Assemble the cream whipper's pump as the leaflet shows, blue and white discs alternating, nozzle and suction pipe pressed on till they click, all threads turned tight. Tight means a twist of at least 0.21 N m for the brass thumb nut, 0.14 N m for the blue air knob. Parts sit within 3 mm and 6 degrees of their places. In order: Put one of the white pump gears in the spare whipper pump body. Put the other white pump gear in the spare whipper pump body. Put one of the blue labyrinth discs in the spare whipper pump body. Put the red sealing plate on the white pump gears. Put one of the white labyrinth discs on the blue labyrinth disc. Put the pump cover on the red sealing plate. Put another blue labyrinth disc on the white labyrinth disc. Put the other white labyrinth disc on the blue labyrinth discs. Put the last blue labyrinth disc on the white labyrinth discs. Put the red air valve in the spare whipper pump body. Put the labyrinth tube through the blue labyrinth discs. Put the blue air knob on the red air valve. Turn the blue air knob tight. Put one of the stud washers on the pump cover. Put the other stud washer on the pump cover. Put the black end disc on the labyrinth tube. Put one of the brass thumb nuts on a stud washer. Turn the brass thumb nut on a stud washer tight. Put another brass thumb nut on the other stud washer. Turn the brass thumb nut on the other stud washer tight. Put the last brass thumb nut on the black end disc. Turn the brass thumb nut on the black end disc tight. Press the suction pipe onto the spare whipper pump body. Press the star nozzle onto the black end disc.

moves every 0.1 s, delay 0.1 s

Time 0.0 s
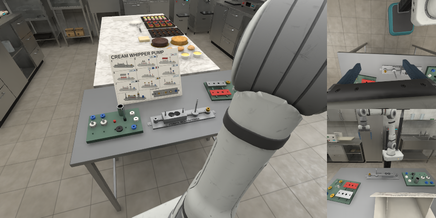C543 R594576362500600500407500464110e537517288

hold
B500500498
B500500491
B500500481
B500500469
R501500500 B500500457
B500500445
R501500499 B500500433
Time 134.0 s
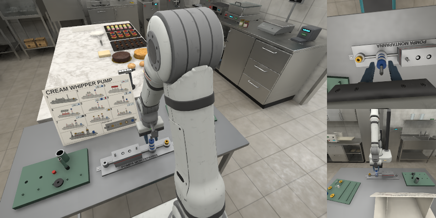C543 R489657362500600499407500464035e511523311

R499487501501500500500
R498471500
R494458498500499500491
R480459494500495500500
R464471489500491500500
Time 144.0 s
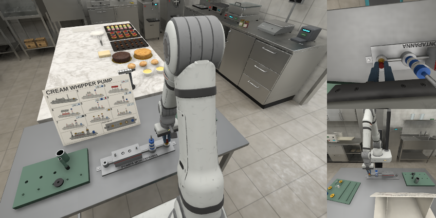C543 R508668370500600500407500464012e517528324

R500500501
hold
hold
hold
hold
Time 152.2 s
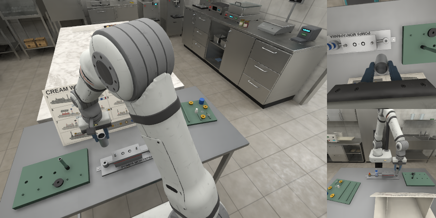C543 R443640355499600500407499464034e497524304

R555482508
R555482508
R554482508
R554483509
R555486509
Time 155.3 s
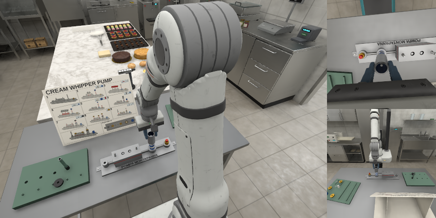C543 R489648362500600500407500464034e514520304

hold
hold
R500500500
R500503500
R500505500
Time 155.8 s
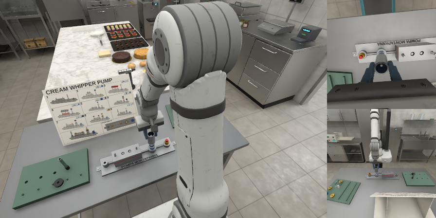C543 R489648362500600500407500464034e514520304

R500507500
R500509500
R500499500
R500499500
hold
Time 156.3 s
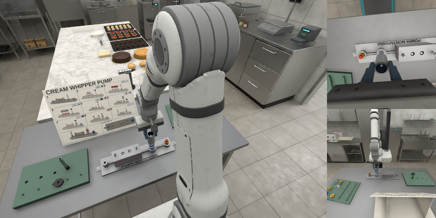C543 R489648362500600500407500464034e514520304

hold
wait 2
R500500500
R500502500
R500504499
R500505499
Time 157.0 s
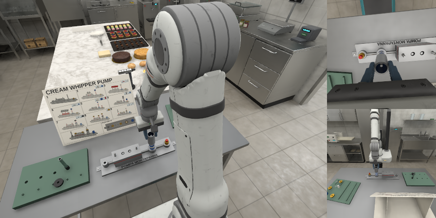C543 R489649362500600500407500464034e514521305

R500505500
R500505500
R500505500
R500505500
R500505500
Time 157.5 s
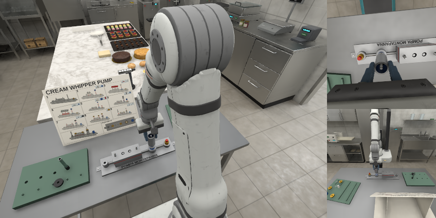C543 R489652362500600500407500464034e513522307

R500505500
R500505499
R500505499
R501505500
R501505500
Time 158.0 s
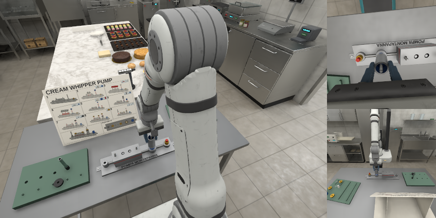C543 R489655362500600500407500464034e512523310

R500504500
R500504500
R500505500
R500505499
R500505499
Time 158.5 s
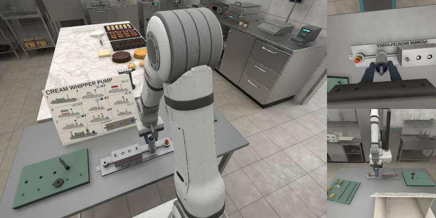C543 R489658362500600500407500464034e511524312

R500505500
R500505500
R500505500
R500504500
hold
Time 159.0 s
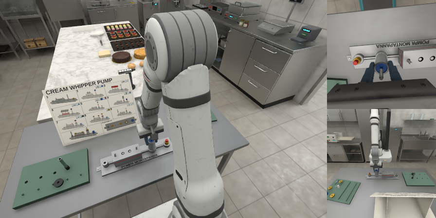C543 R489660362500600501407500464034e510524314

R500504500
hold
hold
R500500501500500500500
hold
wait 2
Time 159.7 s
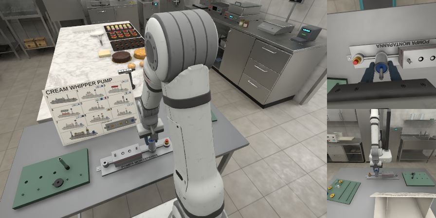C543 R489660362500600501407500464034e510524313

R500499500
hold
hold
hold
hold
R500500500500500500511
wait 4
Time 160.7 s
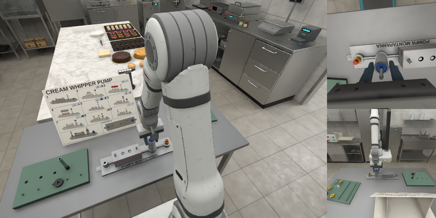C543 R489660362500600501407500464045e510524313

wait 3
R500497499
R500493499499500500500
R500486499
R501478500
R502464501
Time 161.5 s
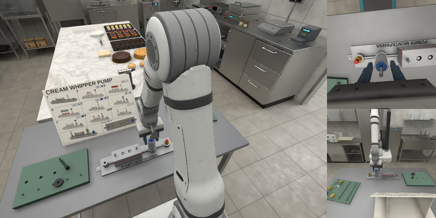C543 R489656362500600500407500464045e512522309

R506455505
R516462518
R528477531
R535495541
R537505543
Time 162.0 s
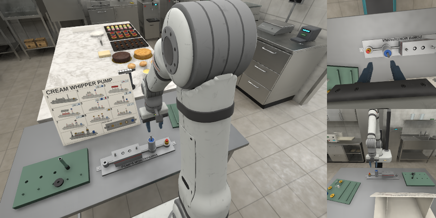C543 R497639371499600500407499464045e518520305

R537510543
R538510543
R538511543
R538511543
R538511544501499499500
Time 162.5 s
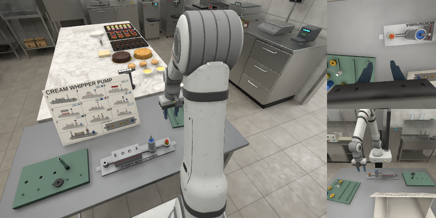C543 R517644393499600499407499464045e524527323

R538510543
R537510543
R537510543
R537511543
R538510543
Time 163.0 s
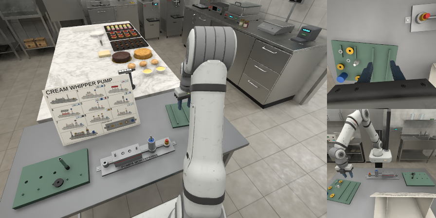C543 R536649416500600500407500463045e532540340

R538510543
R537510543
R537510543
R537510543
R536510541
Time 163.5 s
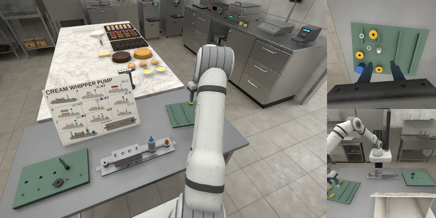C543 R556655438500600500407500463045e542559356

R533512537
R524513527
R513514516
R505508506
hold
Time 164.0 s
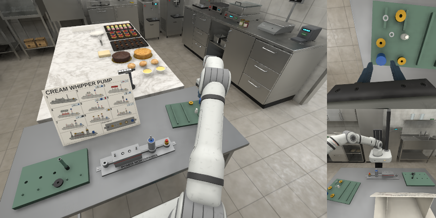C543 R568661452500600500407500463045e548577365

hold
hold
R499506500
R498512500
R498516500
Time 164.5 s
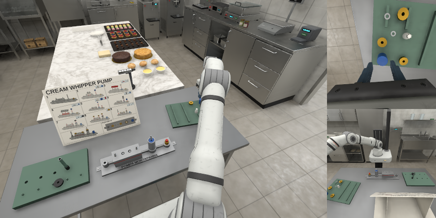C543 R568663453500600500407500463045e548578365

R499516500
R499514499
R500510499
R500505500
hold
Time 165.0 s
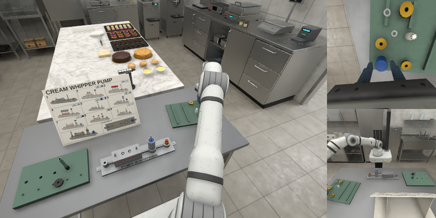C543 R568670452500600500407500463045e548580366

hold
R500500500500500500480
hold
hold
hold
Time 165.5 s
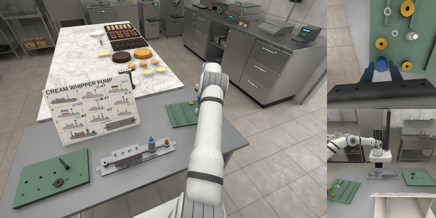C543 R568670453500600500407500463033e548580366

hold
hold
R500493499
R499486498500500500490
R494474492
R487467483
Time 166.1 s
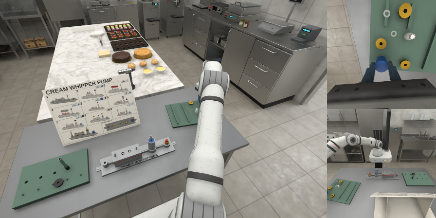C543 R567665451500600500407500463032e547576365

R478473470
R471486459
R467496454
R467498453
R466499453
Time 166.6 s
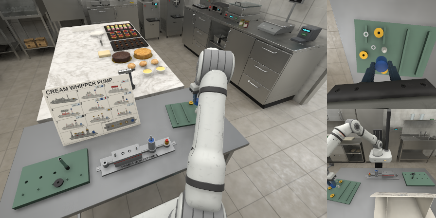C543 R553658432500600501407501463032e540552351

R467499453
R466499453
R467499454
R467499454
R467500454
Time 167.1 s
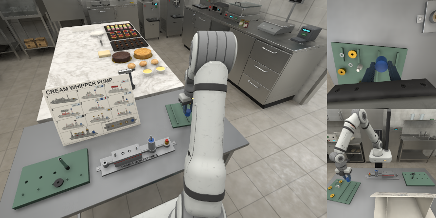C543 R535657407500600501407501463032e531537337

R467500454
R467499454
R466499454
R467499454
R468500455
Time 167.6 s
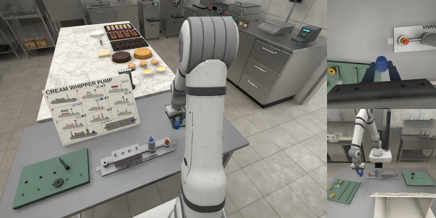C543 R518657383501600501407501463032e523527322

R471501459
R478505470499501501500
R486509482
R494511492
R498509497500500500500
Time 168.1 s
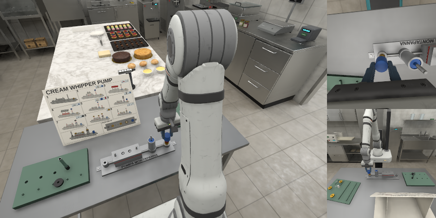C543 R508660369500600500407500464032e519525317

R500505500
hold
hold
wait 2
R500501500
R500503500
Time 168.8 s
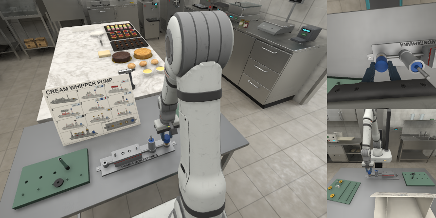C543 R508662369500600500407500464032e518525318

R500505500
R500505500
R500504500
R500500500
hold
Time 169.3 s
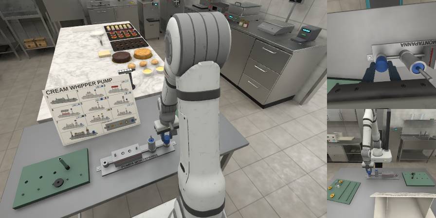C543 R508663370500600500407500464032e518526319

hold
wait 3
R500498500
R500497500
hold
hold
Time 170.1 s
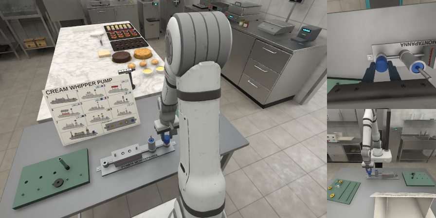C543 R508662370500600500407500464032e518526319

hold
R501501500
R501503500
R500504500
R500505500
R500506500
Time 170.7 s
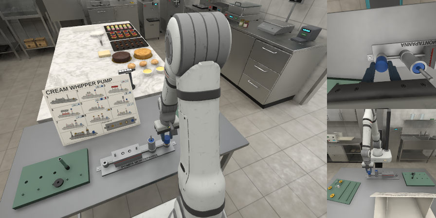C543 R508663370500600500407500464032e518526320

R500500500
hold
hold
hold
hold
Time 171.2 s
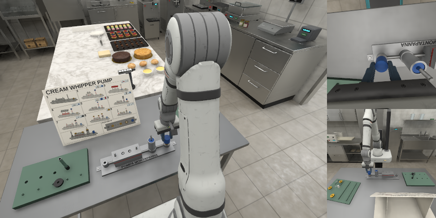C543 R508663370500600500407500464032e518526319

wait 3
R500501500
R499501499
hold
hold
R500501499
R501500500
R501500500
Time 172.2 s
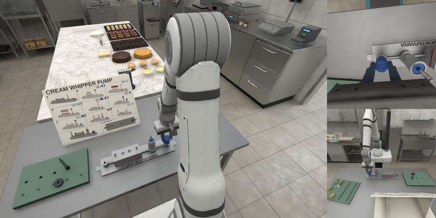C543 R508663369500600500407500464032e518526319

R501500501
hold
R500500501
R499500501
hold
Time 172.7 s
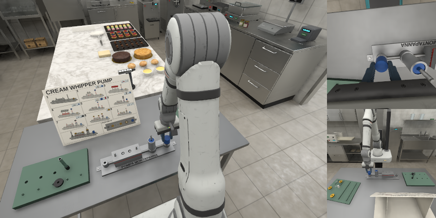C543 R508663370500600500407500464032e518526320

R499500500
hold
R500500500
R501502500
R501504500
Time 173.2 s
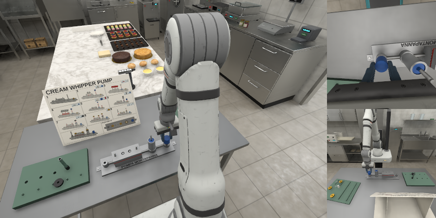C543 R508664370500600500407500464032e518526320

R500504500
R500504500
hold
hold
R500501500500512500504
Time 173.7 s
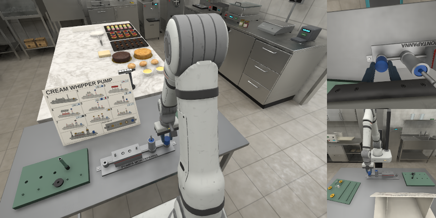C543 R508665369500600500407500464032e518527321

R500501500500526500500
R500501500500539500500
R500501500500548500500
R500501500500552500500
R500501500500552500500
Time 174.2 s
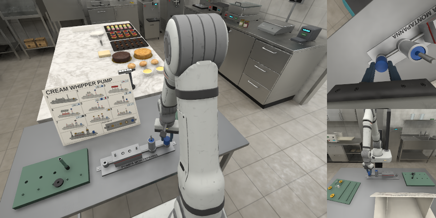C543 R508665369500600500405500531032e518527321

R500501500500552500500
R500501500500553500500
R500501500500553500500
R500501500500553500500
R500501500500553500500
